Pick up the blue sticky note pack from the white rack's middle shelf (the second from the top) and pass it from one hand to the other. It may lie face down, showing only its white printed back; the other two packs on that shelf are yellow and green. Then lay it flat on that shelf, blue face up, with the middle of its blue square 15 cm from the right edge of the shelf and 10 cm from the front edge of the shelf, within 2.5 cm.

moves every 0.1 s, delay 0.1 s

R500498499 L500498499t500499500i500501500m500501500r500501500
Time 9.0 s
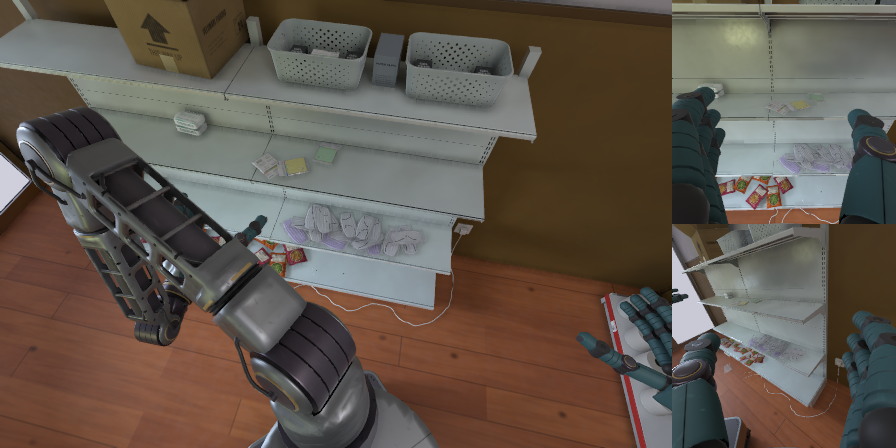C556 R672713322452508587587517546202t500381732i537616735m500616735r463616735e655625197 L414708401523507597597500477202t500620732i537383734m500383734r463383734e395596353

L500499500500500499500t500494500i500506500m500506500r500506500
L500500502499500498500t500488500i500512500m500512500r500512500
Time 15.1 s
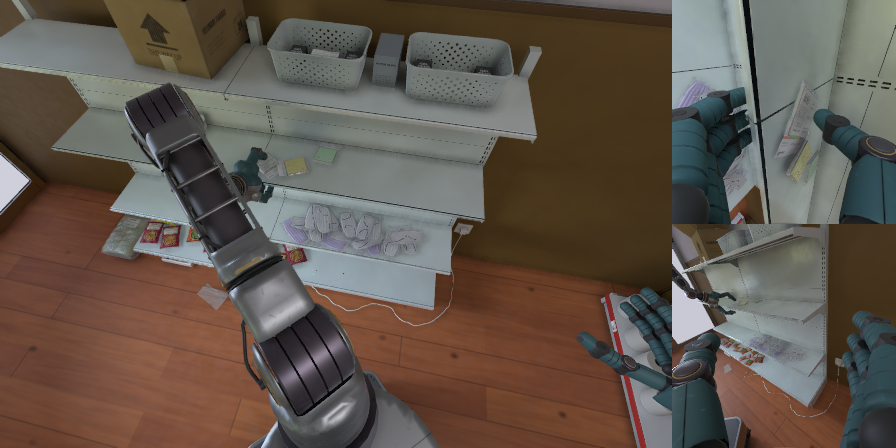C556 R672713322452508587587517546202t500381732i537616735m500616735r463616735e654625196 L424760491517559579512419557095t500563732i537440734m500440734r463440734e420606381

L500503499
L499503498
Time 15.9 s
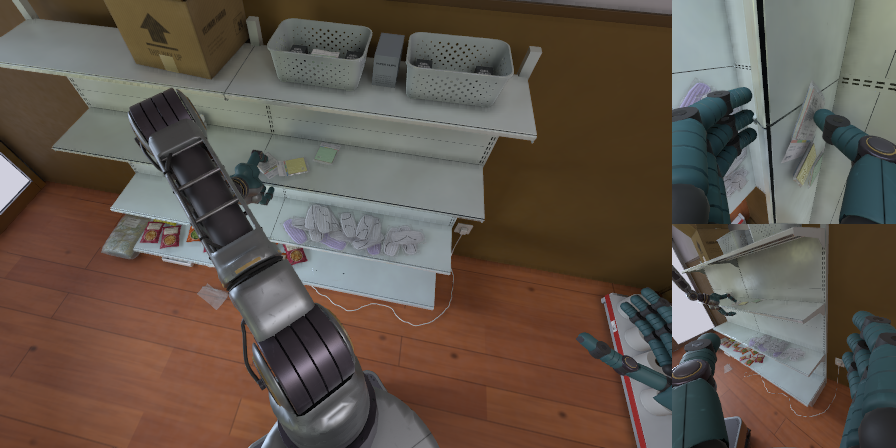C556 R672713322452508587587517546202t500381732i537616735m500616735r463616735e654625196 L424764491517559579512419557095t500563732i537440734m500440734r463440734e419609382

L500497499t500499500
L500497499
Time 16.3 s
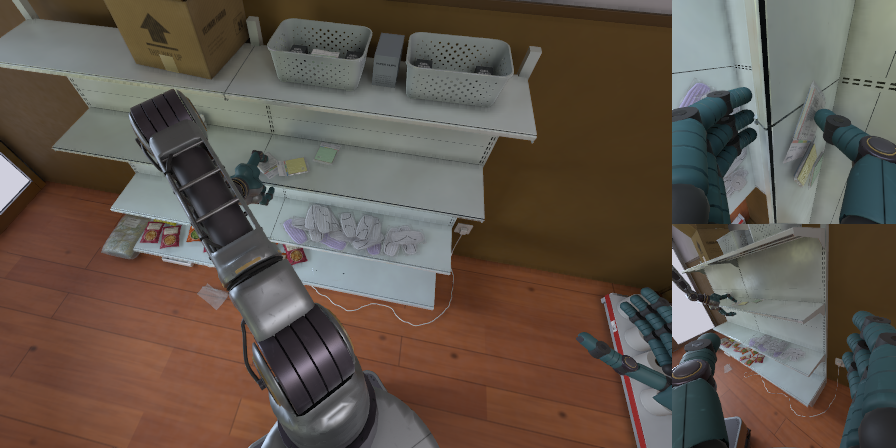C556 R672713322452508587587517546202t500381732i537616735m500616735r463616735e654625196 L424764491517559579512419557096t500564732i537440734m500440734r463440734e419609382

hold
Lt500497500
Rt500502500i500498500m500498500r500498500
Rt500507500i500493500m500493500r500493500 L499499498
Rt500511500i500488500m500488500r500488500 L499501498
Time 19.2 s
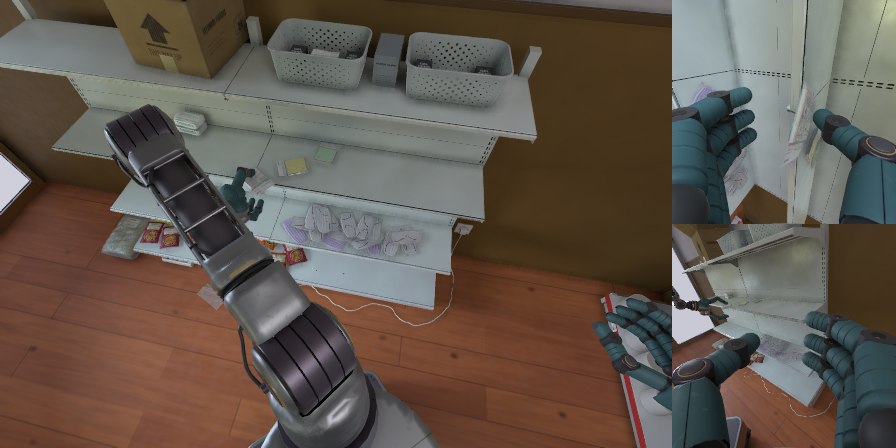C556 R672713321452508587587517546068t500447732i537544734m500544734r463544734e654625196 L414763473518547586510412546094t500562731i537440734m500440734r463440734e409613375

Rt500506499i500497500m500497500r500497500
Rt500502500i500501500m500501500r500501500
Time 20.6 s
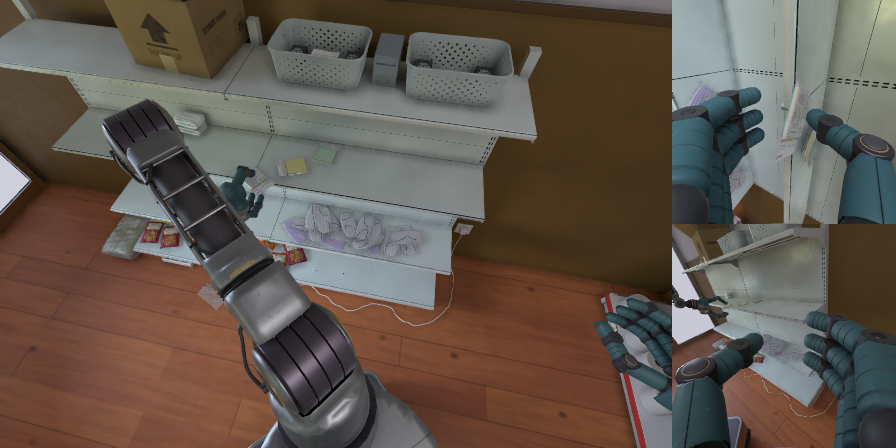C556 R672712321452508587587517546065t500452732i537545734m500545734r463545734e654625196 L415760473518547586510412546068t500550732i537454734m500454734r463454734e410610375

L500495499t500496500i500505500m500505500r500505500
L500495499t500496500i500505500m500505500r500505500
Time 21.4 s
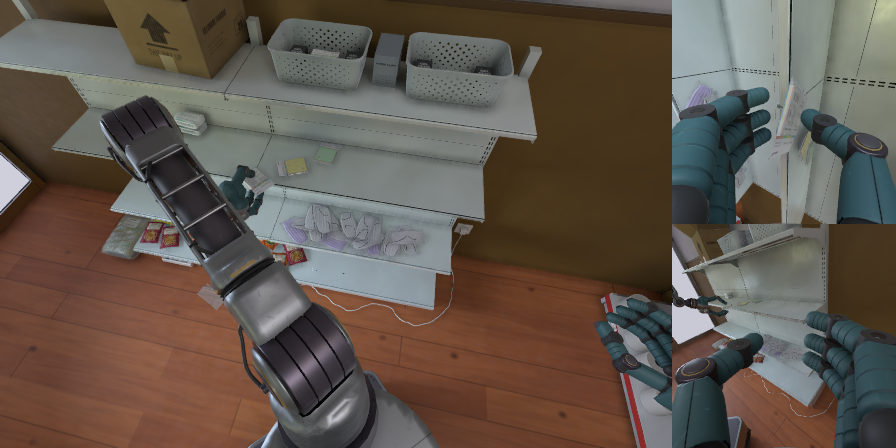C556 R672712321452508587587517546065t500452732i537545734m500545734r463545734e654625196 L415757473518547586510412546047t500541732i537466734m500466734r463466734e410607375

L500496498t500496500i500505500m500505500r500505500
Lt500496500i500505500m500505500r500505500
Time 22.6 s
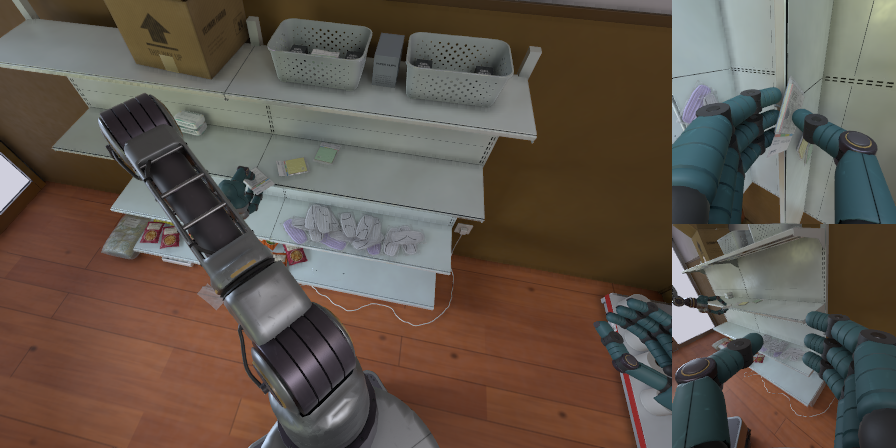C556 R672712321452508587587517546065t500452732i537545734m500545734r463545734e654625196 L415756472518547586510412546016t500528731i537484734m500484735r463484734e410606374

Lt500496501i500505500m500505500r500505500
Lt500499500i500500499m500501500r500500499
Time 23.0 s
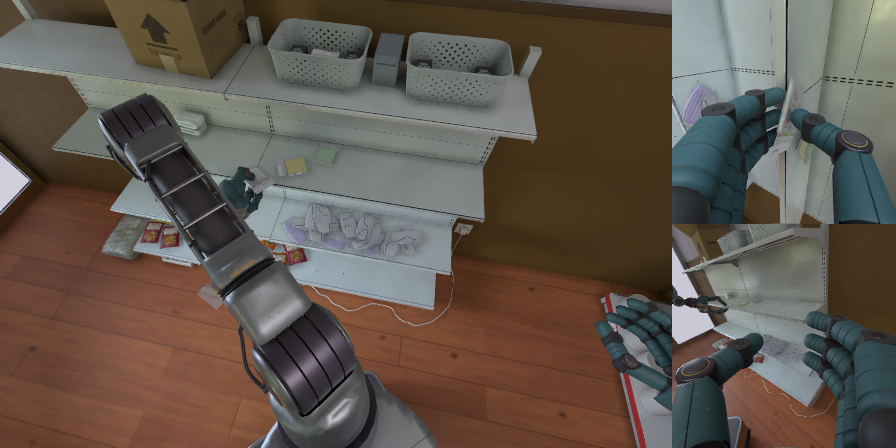C556 R672712321452508587587517546065t500452732i537545734m500545734r463545734e654625196 L415756473518547586510412546010t500525733i537489734m500487736r463489735e411606374

Lt500489495i500505498m500507497r500505498
Li500505498m500508497r500506498
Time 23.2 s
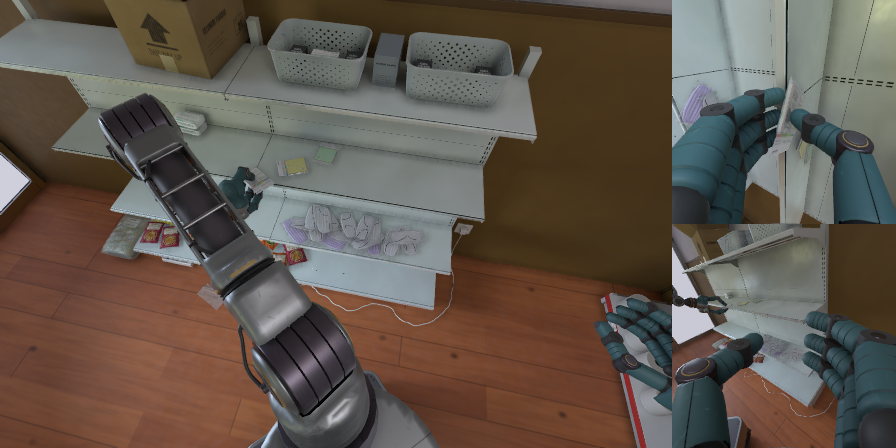C556 R672712321452508587587517546065t500452732i537545734m500545734r463545734e654625196 L415756473518547586510412546009t500524731i537489734m500487735r463489734e411606374

hold
L499496498e498499498
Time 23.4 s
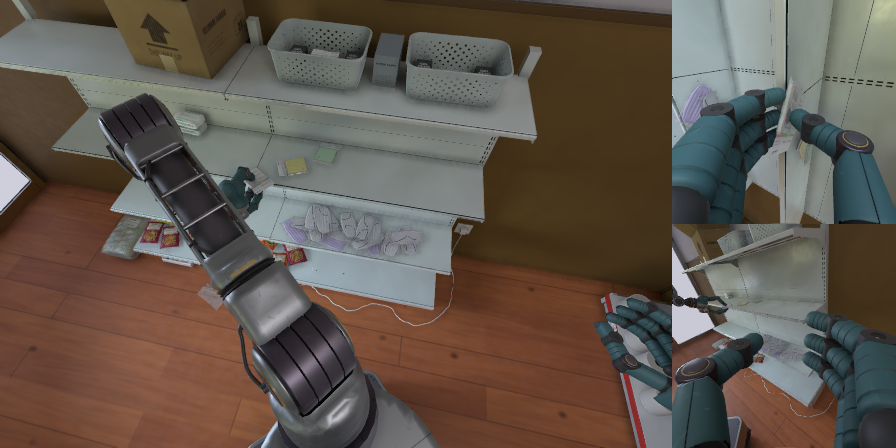C556 R672712321452508587587517546065t500452732i537545734m500545734r463545734e654625196 L416756473518547586510412546008t500523731i537490733m500487735r463489734e411606374

L499492497t500490496e498496497
L499485494
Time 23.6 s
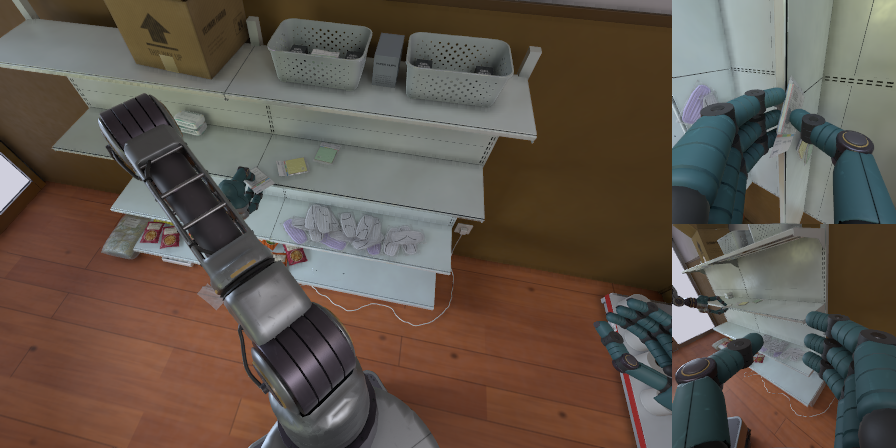C556 R672712321452508587587517546065t500452732i537545734m500545734r463545734e654625196 L415756472518547586510412546008t500524731i537490733m500488735r463490734e410606374

L500476489
L503470482500501500500
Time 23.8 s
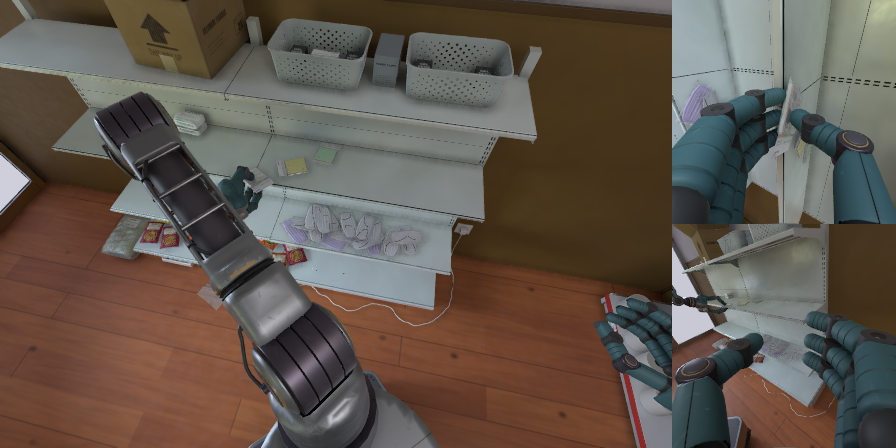C556 R672712321452508587587517546065t500452732i537545734m500545734r463545734e655625196 L415754471518547586510412546007t500524731i537490733m500488734r463490734e410604373

L509466473501502500500
R499498499 L517467467502505501500
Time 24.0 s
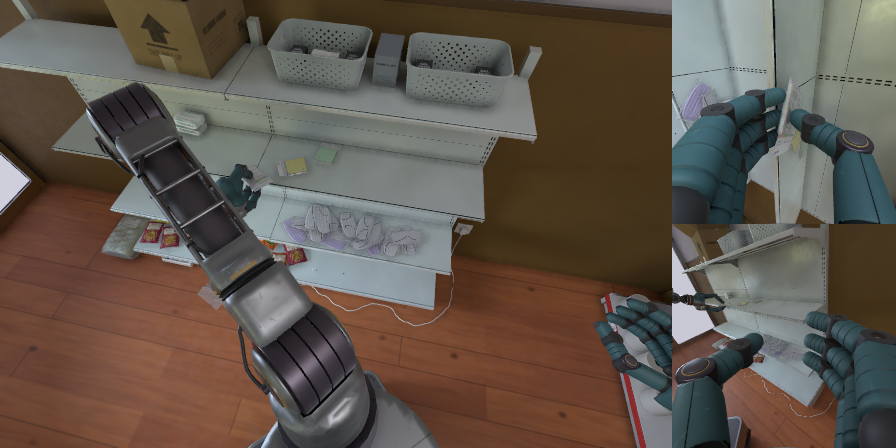C556 R672713321452508587587517546065t500452732i537545734m500545734r463545734e655625196 L416748468518548586510412547007t500524731i537490733m500488734r463490734e411597371

R497497500500499500500 L523473465505511503500
R494496502499498500500 L528479467507516505500e494493490
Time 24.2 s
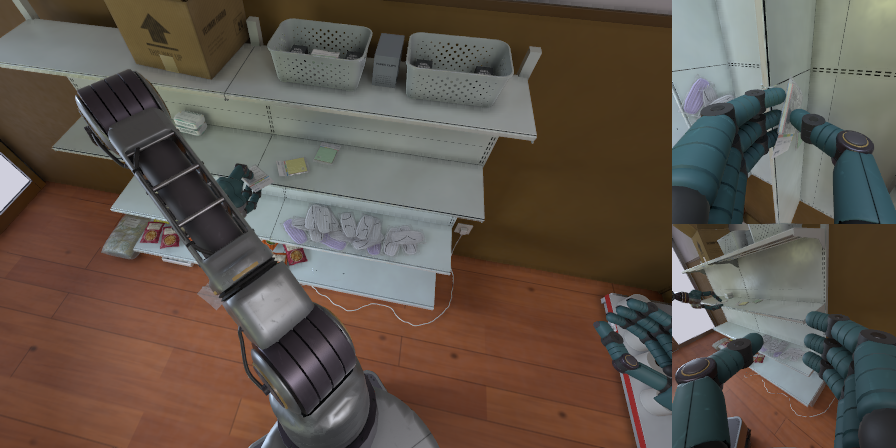C556 R672713321452508587587517546065t500452732i537545734m500545734r463545734e654625196 L419741461519547586512412546007t500524731i537490733m500488734r463490734e413590369

R489494505497497500500 L531483468508518505500r500503499
R484492508496496499500 L534484469509518504500
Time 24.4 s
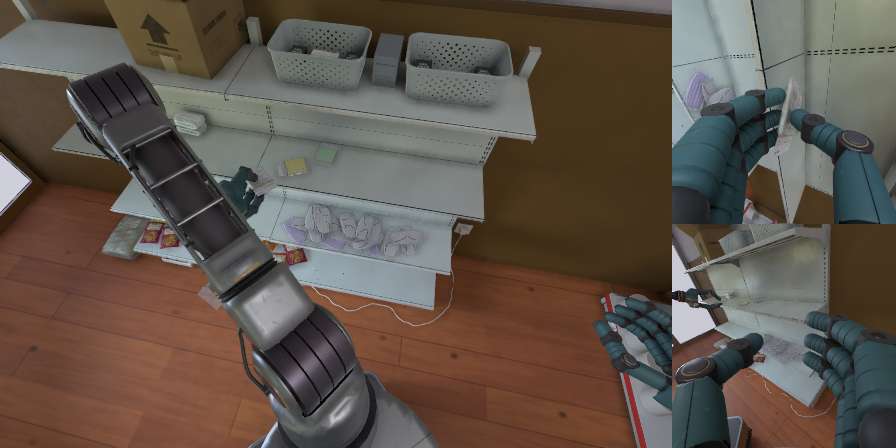C556 R671712322451508587586517547065t500452732i537545734m500545734r463545734e654624197 L425736454526545586521411540007t500524731i537490733m500488734r463490734e412587366

R481491510496494499500 L535485469509518504500
R477490512495492500500 L537487470509518504500
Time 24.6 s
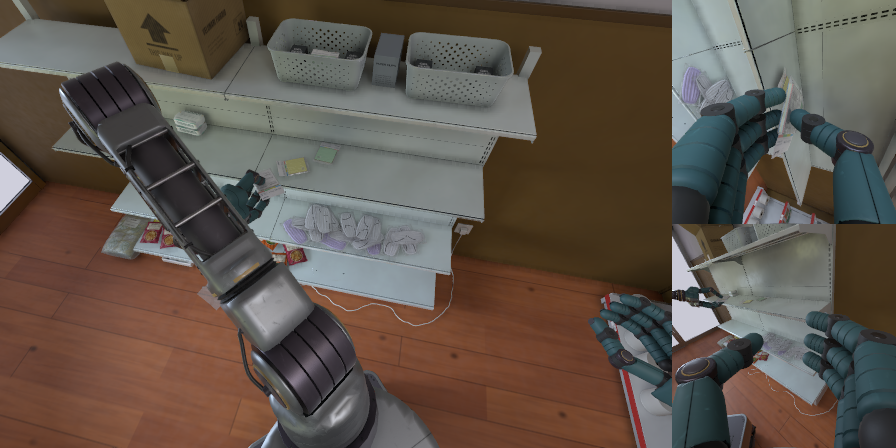C556 R667711324448511585585519549065t500452732i537545734m500545734r463545734e654621199 L432733448535541584529410532007t500524731i537490733m500488734r463490734e411586365

R472489516494491500500 L539487471509518503500
R469487518493490499500 L540488472509518503500
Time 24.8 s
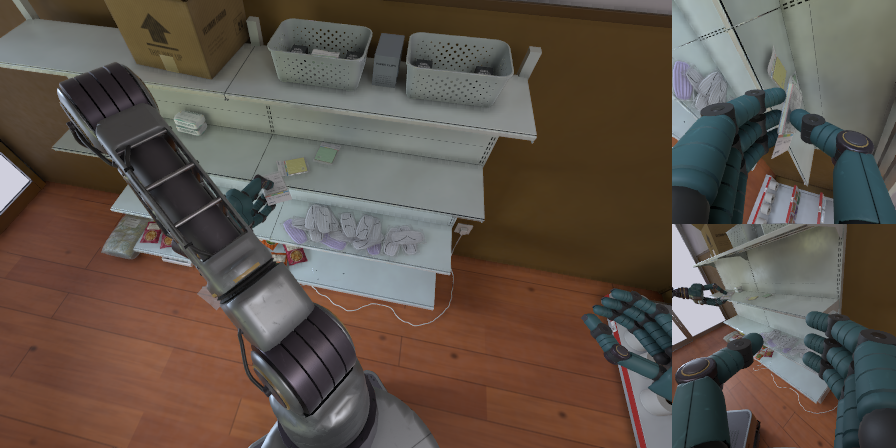C556 R663709327444514582582521553065t500452732i537545734m500545734r463545734e654618202 L440730441543537582536409522007t500524731i537490733m500488734r463490734e411586365

R469486518493490499500 L540488472509518502500e496507501
R468486518493490499500 L542488472509518502500e496508501
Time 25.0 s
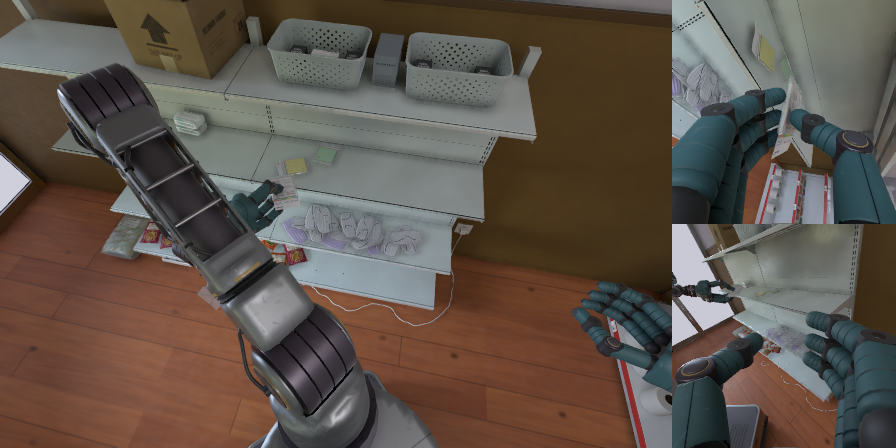C556 R656707331439518577578523557065t500452732i537545734m500545734r463545734e652613208 L449727435552534579541410512007t500524731i537490733m500488734r463490734e411587365

R468487517493490499500 L542488473510517502500
R468487518493490499500 L543488474510517502500
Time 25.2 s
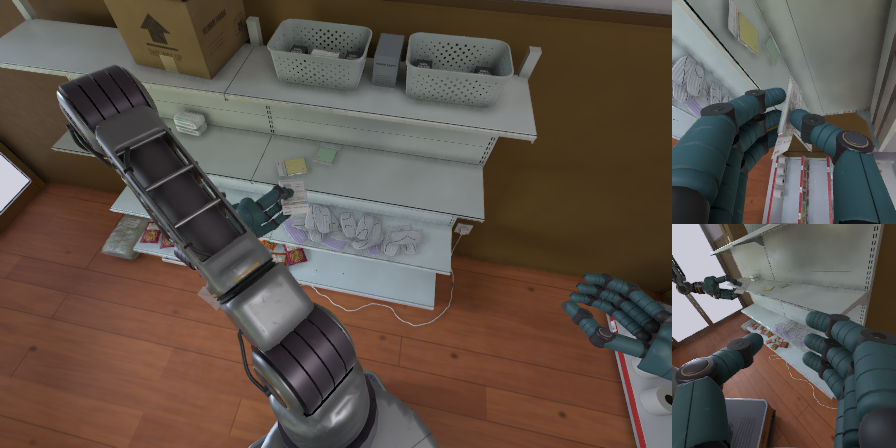C556 R649705334433522571574526562065t500452732i537545734m500545734r463545734e651609213 L458725429560530574544410501007t500524731i537490733m500488734r463490734e410587365

R468487518493489500500 L544489474510517501500
R467486519494489500500 L545489474511518500500
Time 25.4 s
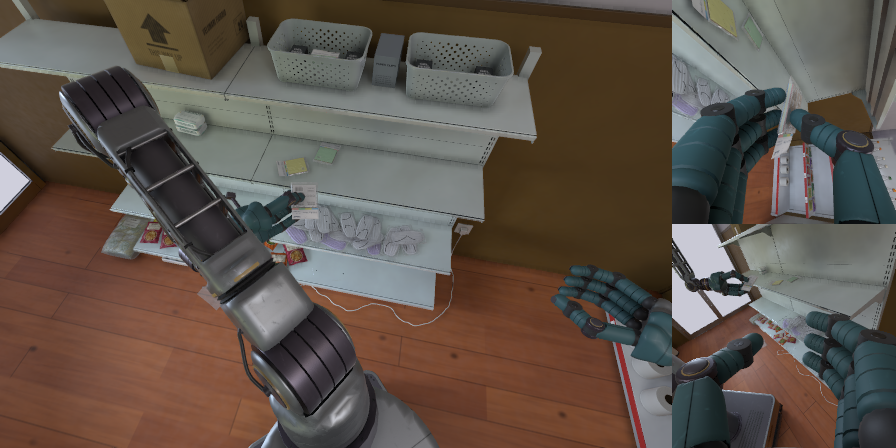C556 R642703338429526565570529565065t500452732i537545734m500545734r463545734e649605219 L468723424568527569545411490007t500524731i537490733m500488734r463490734e411588365

R468487518494490499500 L545489475511518500500
R468487518493490499500 L545489475511517500500
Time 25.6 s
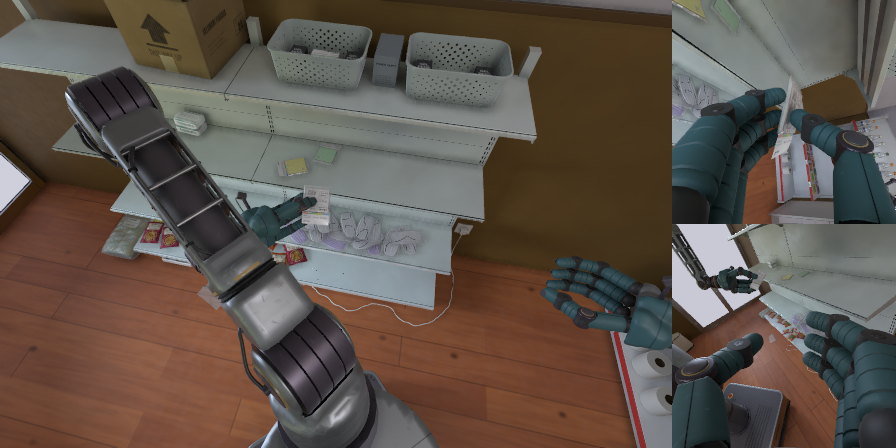C556 R635700342423529558564533569065t500452732i537545734m500545734r463545734e647603226 L477720418575522562544413477007t500524731i537490733m500488734r463490734e411590367

R468487518493490500500 L546488475510517499500
R467487518494490500500 L547488475510517499500
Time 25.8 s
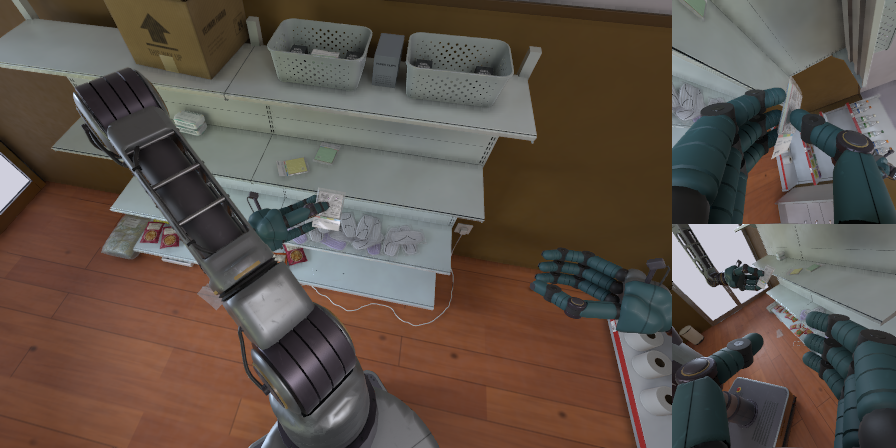C556 R628698346420532550560536572065t500452732i537545734m500545734r463545734e645600233 L487718413582518554542416465007t500524731i537490733m500488734r463490734e413591369

R467487518494490500500 L548489476511517498500e508510512
R467487518494490500500 L547489475511516498500e508512512
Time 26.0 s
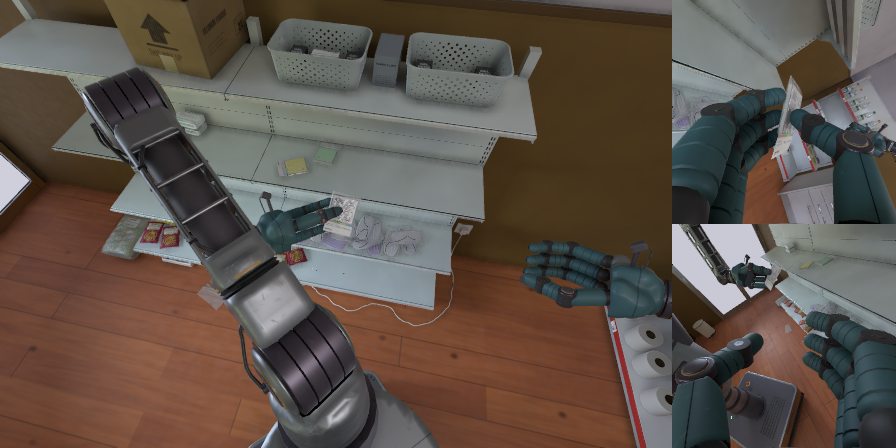C556 R623696349417534544555539573065t500452732i537545734m500545734r463545734e642599240 L495717409586515548538418457007t500524731i537490733m500488734r463490734e415592371

R467487519494490500500 L547489476511516497500e511512515
R467486519494490499500 L547488476511516497500e514511516
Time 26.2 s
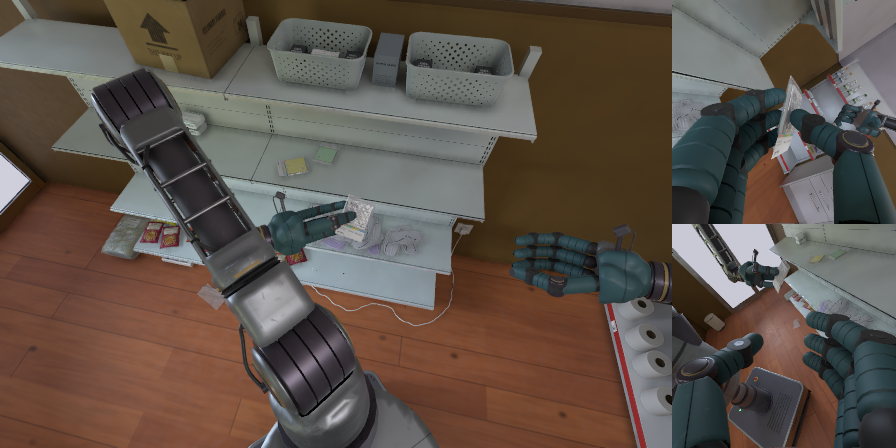C556 R614693354413537534548544576065t500452732i537545734m500545734r463545734e638598247 L508714402593510537530423444007t500524731i537490733m500488734r463490734e416594373

R467488518493490499500 L548489477510516497500e516511517
R469488517494491500500 L548489477510515497500
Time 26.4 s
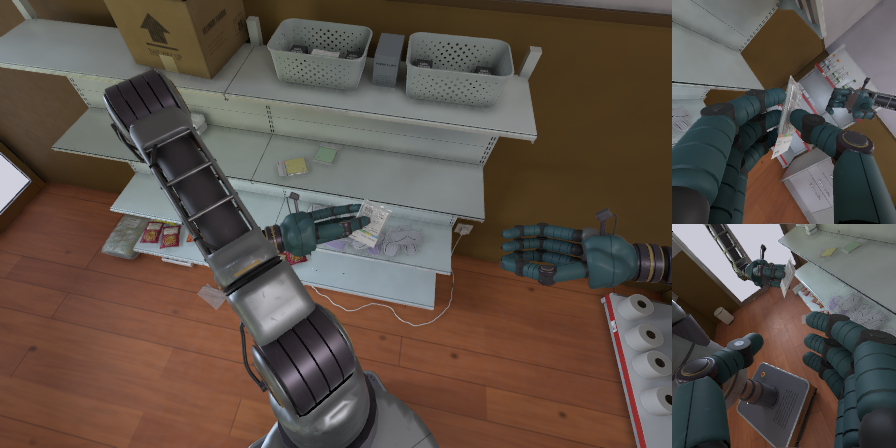C556 R607690358411539525543548577065t500452732i537545734m500545734r463545734e635597254 L518711397596505527522427435007t500524731i537490733m500488734r463490734e419596376

R472489515495492500500 L549489477510515496500
R476491512496493500500 L549489477510515495500
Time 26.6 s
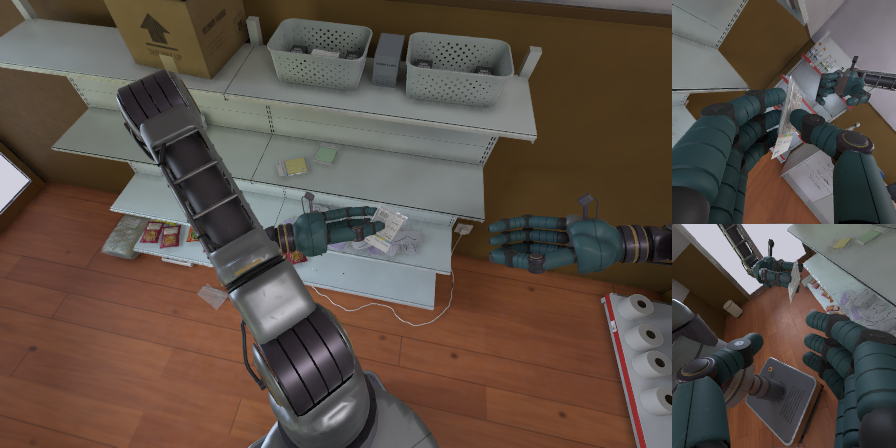C556 R600688362410540517538552577065t500452732i537545734m500545734r463545734e631598262 L528709392599501517513432428007t500524731i537490733m500488734r463490734e422598379

R481492509497495501500 L548489478510514495500
R486493507498497501500 L544490479509513495500
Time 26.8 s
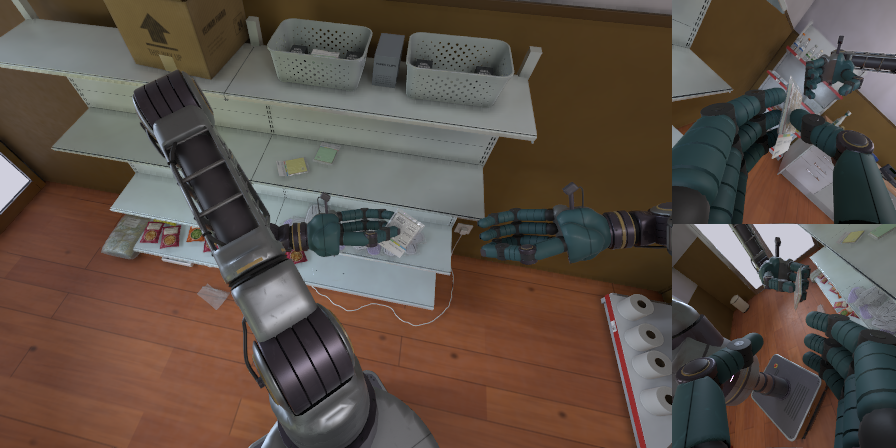C556 R595687365410541510533554577065t500452732i537545734m500545734r463545734e627599267 L539707387600497506502437422007t500524731i537490733m500488734r463490734e426601383

R491495503499498501500 L538491482507511496500
R494496501500499500500 L529493486505508497500
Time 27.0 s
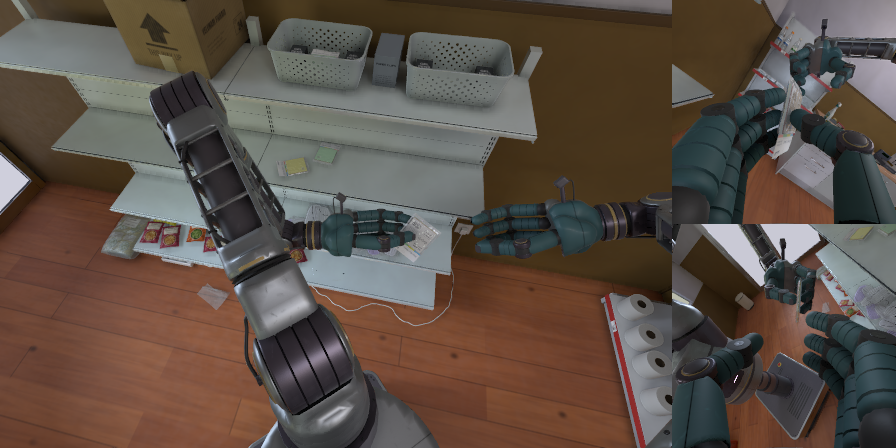C556 R593686366409541507531556577065t500452732i537545734m500545734r463545734e625600270 L546706383600493498495441419007t500524731i537490733m500488734r463490734e431604387

L519494490503505498500
R499497498500500500500 L510496494502503499500
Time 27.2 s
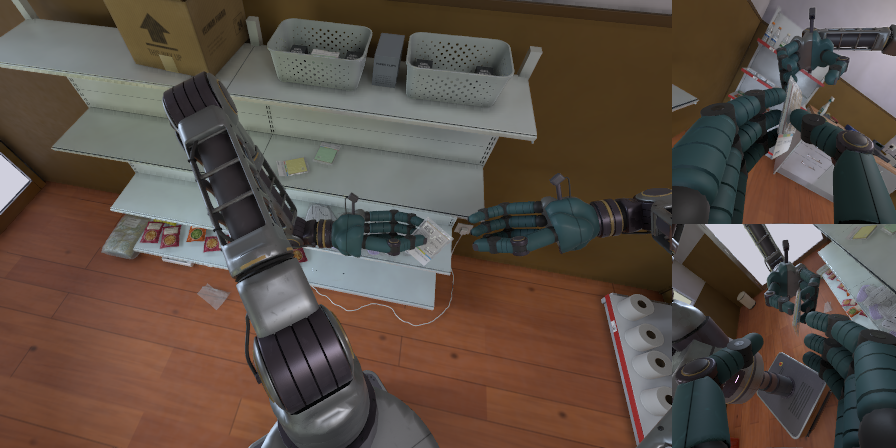C556 R591685367409541505530557577065t500452732i537545734m500545734r463545734e624601271 L555704379599490489486446417007t500524731i537490733m500488734r463490734e434606389

R499499498 L504497496
R499499499 L501498498
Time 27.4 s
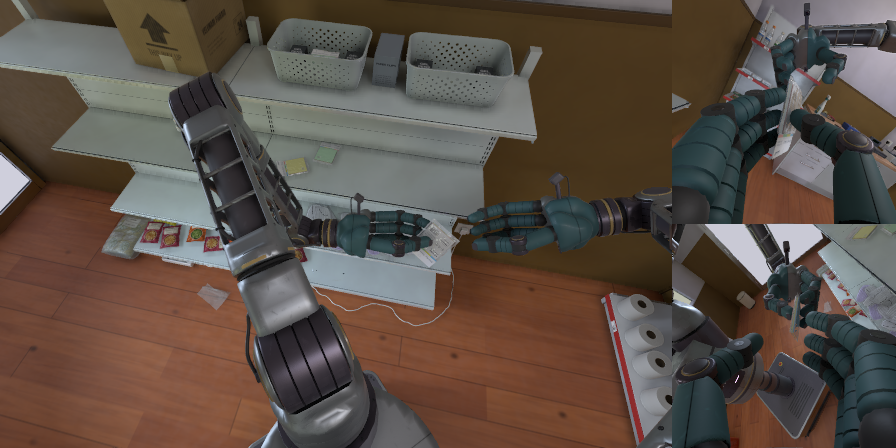C556 R590685367409541505530557577065t500452732i537545734m500545734r463545734e624600272 L557703378599489487483448417007t500524731i537490733m500488734r463490734e436607390

hold
hold
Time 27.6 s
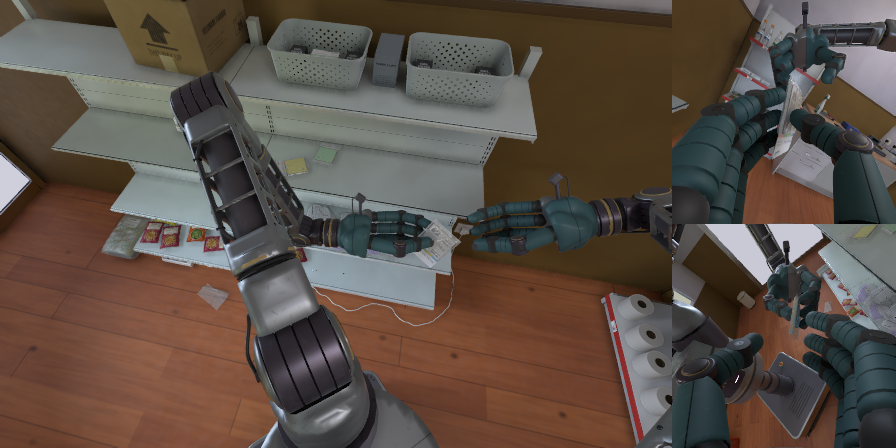C556 R590685367409541505530557577065t500452732i537545734m500545734r463545734e624601272 L558703378598489486483448416007t500524731i537490733m500488734r463490734e436606390

hold
R500498498
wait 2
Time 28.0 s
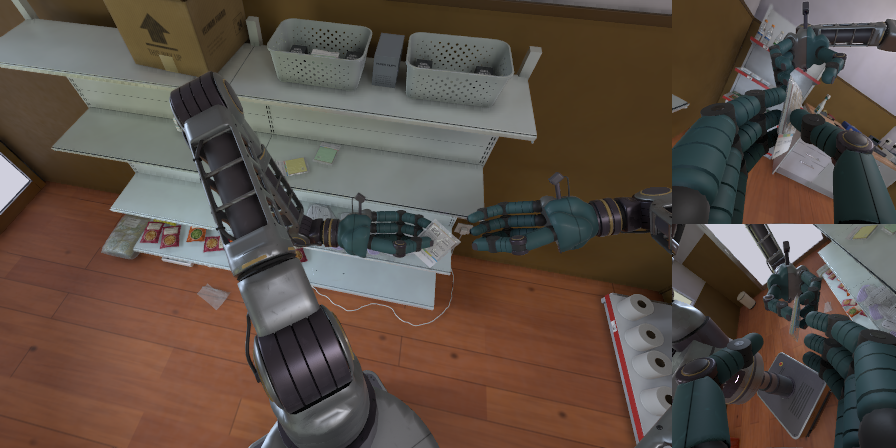C556 R591685367409541505530557577065t500452732i537545734m500545734r463545734e624601272 L558703378599490487483448416007t500524731i537490733m500488734r463490734e436606390

R495500499t500501500i500499500m500499500r500499500
R490503500t500504500i500495500m500495500r500495500
R482508503500499501500
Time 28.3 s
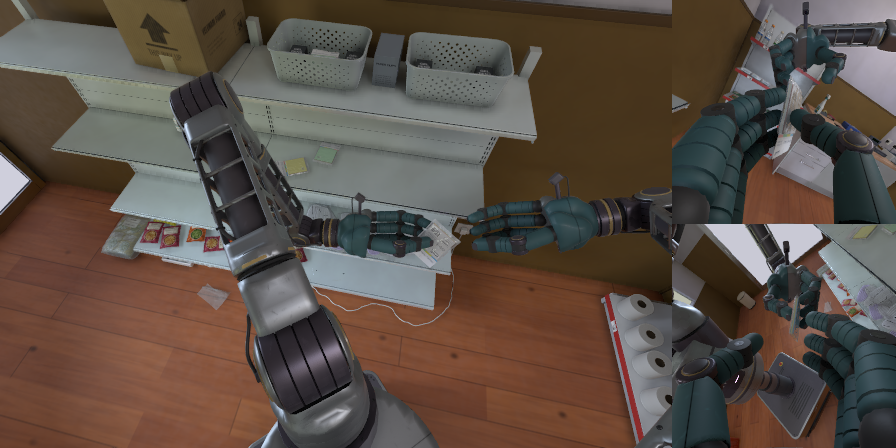C556 R590686367409541505530557577065t500452732i537545734m500545734r463545734e624601272 L558703378599490487483448416007t500524731i537490733m500488734r463490734e436606390

R477513505t500504500i500495500m500495500r500495500 L499499498
R474515506500499501500t500504500i500495500m500495500r500495500 Lt500489496r500502500
